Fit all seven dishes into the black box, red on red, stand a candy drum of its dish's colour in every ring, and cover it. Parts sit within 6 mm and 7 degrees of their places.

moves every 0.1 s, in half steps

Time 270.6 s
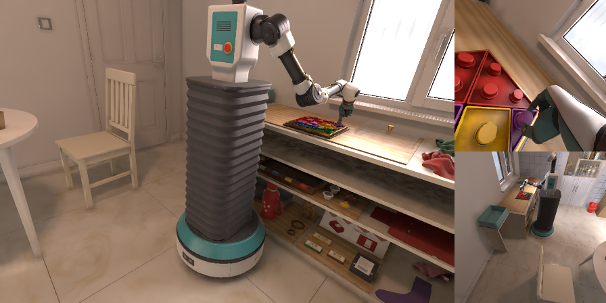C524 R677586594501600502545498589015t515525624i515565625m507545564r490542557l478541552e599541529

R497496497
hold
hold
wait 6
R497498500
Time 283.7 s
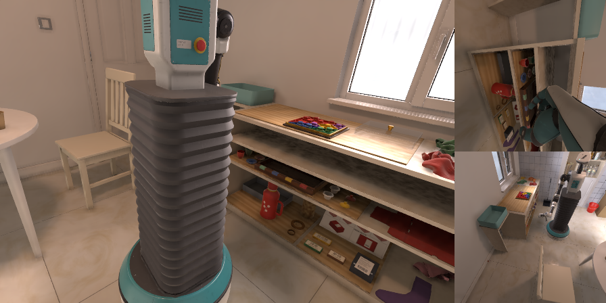C524 R487633594556575465549504587025t515519624i515575626m506543574r490540566l478539559e479556526

R368482514563494511500
R384480509553494514500
R407482506541494513500
R436486503529496510500
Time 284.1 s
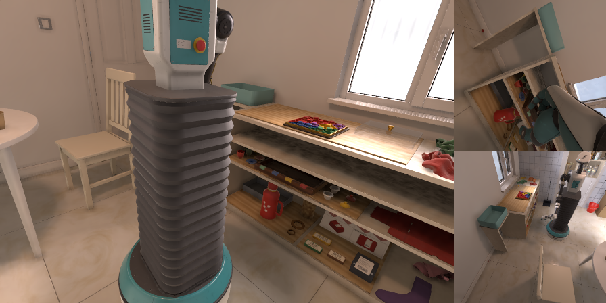C524 R466631598551586494547478586025t515519624i515575626m506543574r490540566l478539559e469555521

R459490500518496506500
R476492499509498505500
hold
R496496498
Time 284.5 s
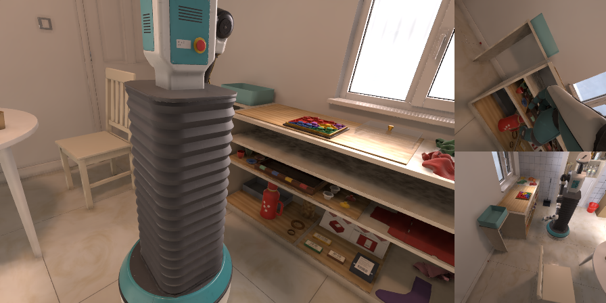C524 R458630598547588505546471584025t515519624i515575626m506543574r490540566l478539559e467555519

hold
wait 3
R497498500
hold
hold
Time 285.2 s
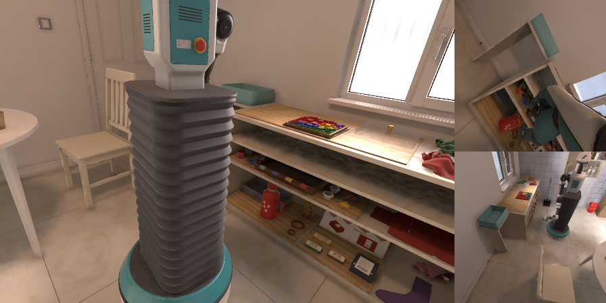C524 R458630598547588505546471584025t515519624i515575626m506543574r490540566l478539559e466555520

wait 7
B500500495
B500500485
B500500471
B500500459
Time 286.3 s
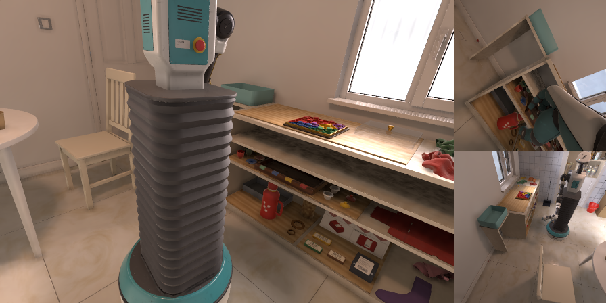C524 R463630598547588503550471582025t515519624i515575626m506543574r490540566l478539559e468555519

B500500449
B500500439
B500500432
B500500426
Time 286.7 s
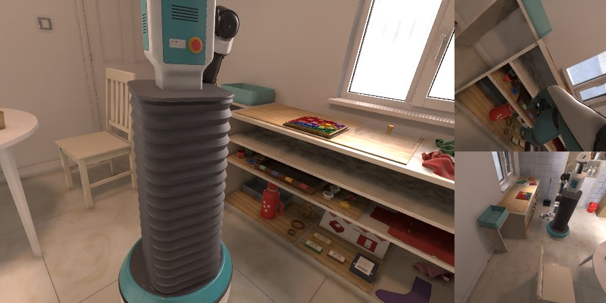C524 R481630596547588496561471574025t515519624i515575626m506543574r490540566l478539559e476555517

B500500422
B500500420
B500500421
B500500424
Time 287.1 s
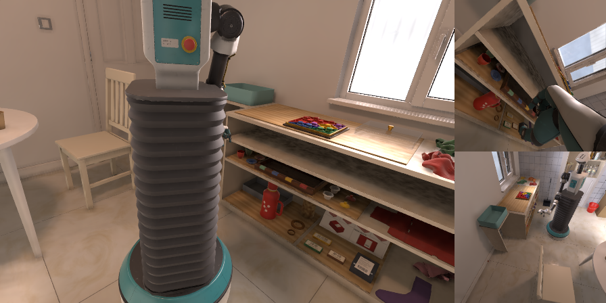C524 R512630586544588484578471556025t515519624i515575626m506543574r490540566l478539559e486555511

B500500428
B500500435
B500500444
B500500453
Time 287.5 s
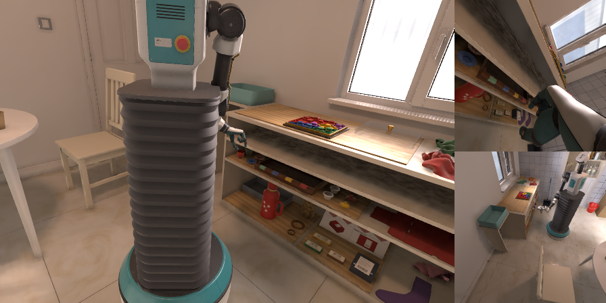C524 R533630573540588476587471540025t515519624i515575626m506543574r490540566l478539559e493555504

B500500465
B500500478
hold
hold
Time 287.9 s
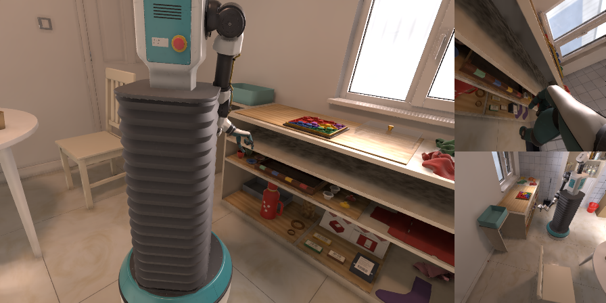C524 R540630567538588473590471533025t515519624i515575626m506543574r490540566l478539559e495555502

hold
hold
hold
hold
B500500496
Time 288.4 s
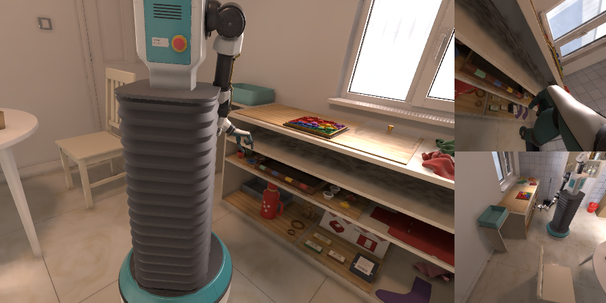C524 R540630567539588473590471533025t515519624i515575626m506543574r490540566l478539559e495555502

B500500488
B500500479
B500500470
B500500461
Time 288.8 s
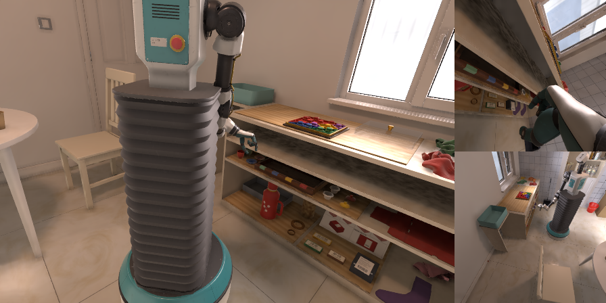C524 R547630561537588470592471527025t515519624i515575626m506543574r490540566l478539559e497555500

B500500453
B500500445
B500500439
B500500432
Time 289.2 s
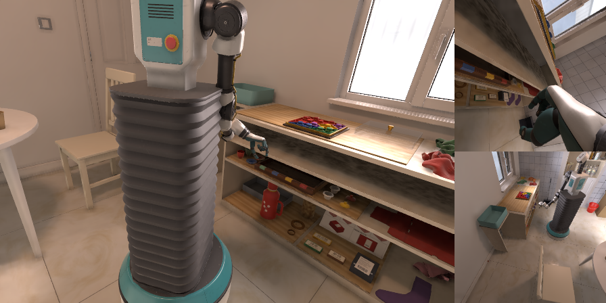C524 R560630545531588465595471511025t515519624i515575626m506543574r490540566l478539559e500555493

B500500427
B500500423
B500500420
B500500416
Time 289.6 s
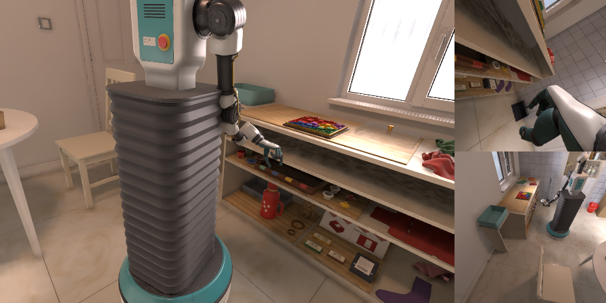C524 R574630519522588458595471489025t515519624i515575626m506543574r490540566l478539559e504555483

B500500416
B500500415
B500500416
B500500418
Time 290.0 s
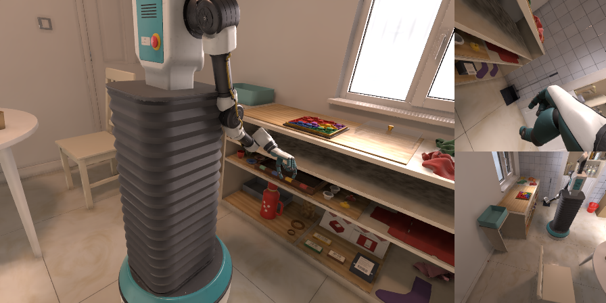C524 R582630488511588454590471466025t515519624i515575626m506543574r490540566l478539559e505555471

B500500421
B500500426
B500500430
B500500435
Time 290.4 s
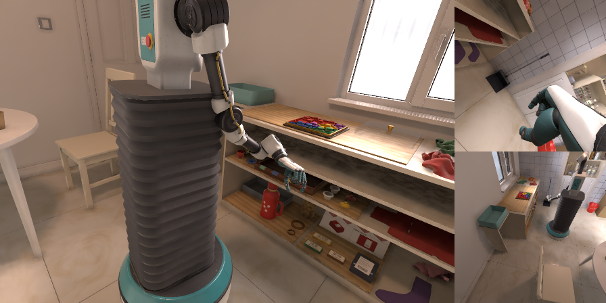C524 R583630461501588453580471448025t515519624i515575626m506543574r490540566l478539559e504555460

B500500442
B500500448
B500500456
B500500465
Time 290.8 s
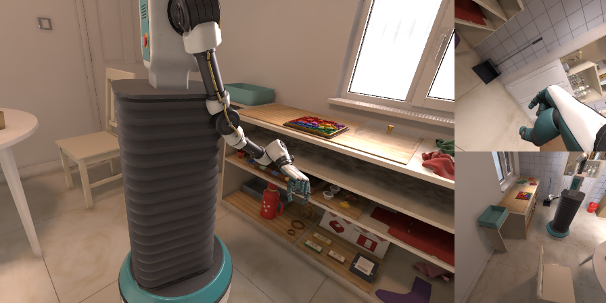C524 R580630443494588453572471437025t515519624i515575626m506543574r490540566l478539559e501555452

B500500474
B500500482
hold
hold
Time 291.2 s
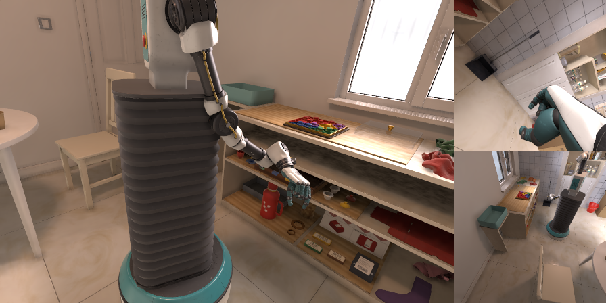C524 R578630437492588454569471434025t515519624i515575626m506543574r490540566l478539559e500555450

hold
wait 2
B500500499
B500500493
B500500484
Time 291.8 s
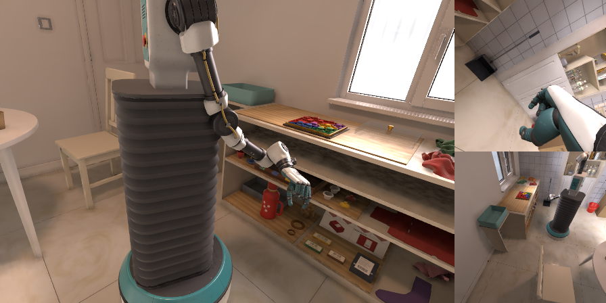C524 R578630437492588453569471433025t515519624i515575626m506543574r490540566l478539559e500555450

B500500475
B500500466
B500500457
B500500449
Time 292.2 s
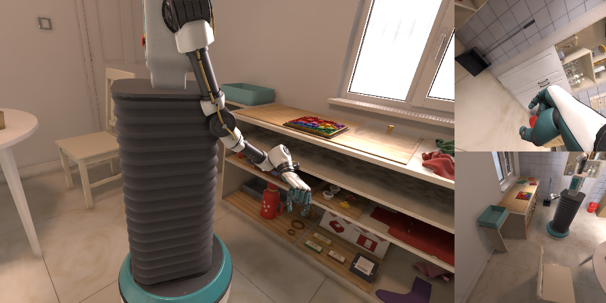C524 R574630426488588454562471427025t515519624i515575626m506543574r490540566l478539559e498555446

B500500441
B500500436
B500500430
B500500425
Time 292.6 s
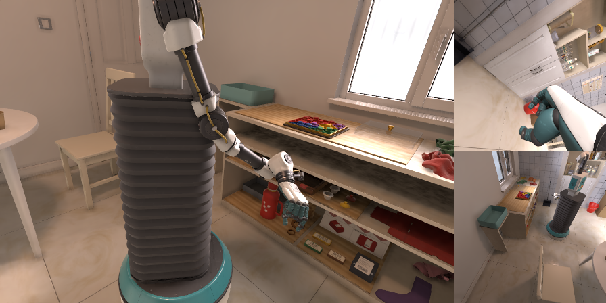C524 R564630405480588458547471417025t515519624i515575626m506543574r490540566l478539559e492555439

B500500420
B500500417
B500500417
B500500416
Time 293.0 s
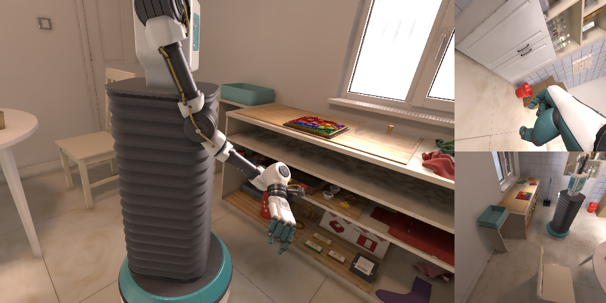C524 R547630384471588463529471409025t515519624i515575626m506543574r490540566l478539559e483555431

B500500418
B500500419
B500500422
B500500424
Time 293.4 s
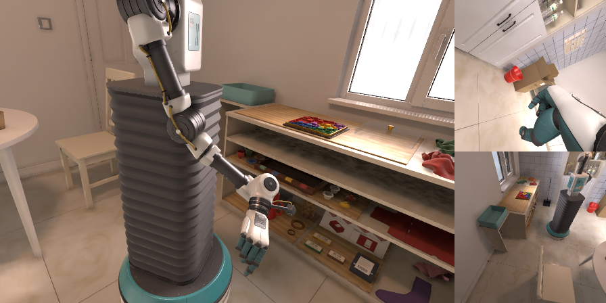C524 R520630363462588472504471404025t515519624i515575626m506543574r490540566l478539559e473555426

B500500429
B500500435
B500500442
B500500450
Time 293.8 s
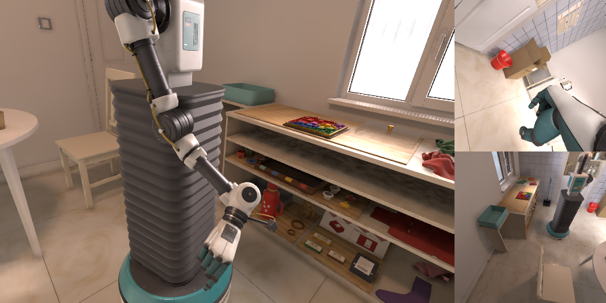C524 R498630352457588480485471405025t515519624i515575626m506543574r490540566l478539559e463555423

B500500458
B500500466
B500500474
B500500484
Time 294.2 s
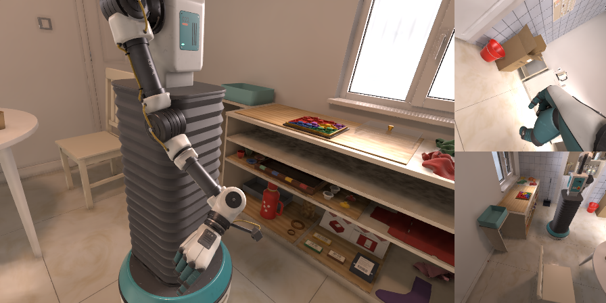C524 R486630349456588484476471407025t515519624i515575626m506543574r490540566l478539559e458555423

hold
hold
hold
B500500498
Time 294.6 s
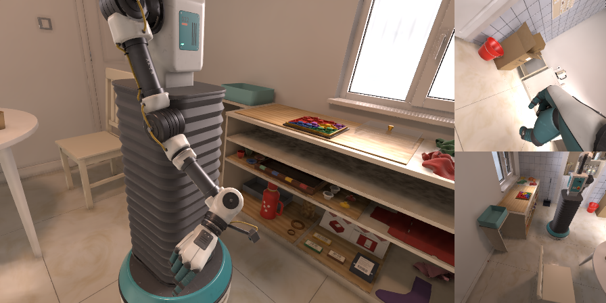C524 R484630348455588485474471408025t515519624i515575626m506543574r490540566l478539559e458555423

B500500491
B500500483
B500500474
B500500465
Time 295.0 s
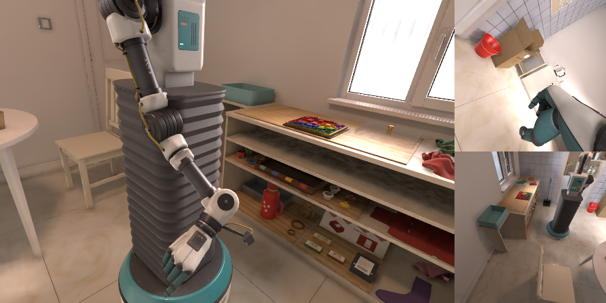C524 R479630347455588486471471409025t515519624i515575626m506543574r490540566l478539559e455555423

B500500456
B500500449
B500500442
B500500435
